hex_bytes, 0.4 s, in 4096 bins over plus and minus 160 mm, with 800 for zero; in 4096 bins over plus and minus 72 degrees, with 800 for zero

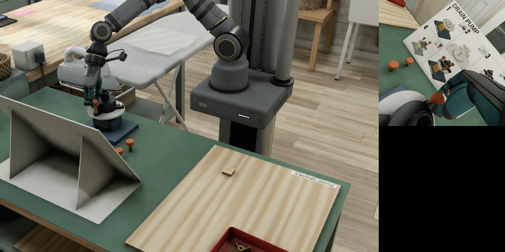R -293 678 1211, 1 100 1, -32 1 -95, 10, tips 11 23 104, 14 54 105, 5 37 56. Base. Camera 811, 0 53 85, 100 -1 0

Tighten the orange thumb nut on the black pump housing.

7FC7F880B7F67FFC10FFF8137F98088008008008018007ED800800800
